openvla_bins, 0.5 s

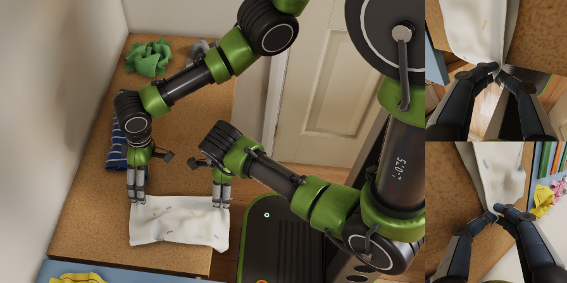R -183 138 1020, -7 97 23, -12 23 -97, 0, tips 0 -7 145, 12 4 148, -12 1 147. L 24 146 1007, -2 81 58, 15 -57 81, 0, tips 0 3 146, 12 -4 147, -12 -4 147. Base. Camera 1697, -3 -57 -82

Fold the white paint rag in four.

129 124 126 128 128 128 85 128 98 134 128 158 133 128 158 132 128 124 125 128 128 128 85 128 161 136 128 101 133 128 99 133 128 128 128
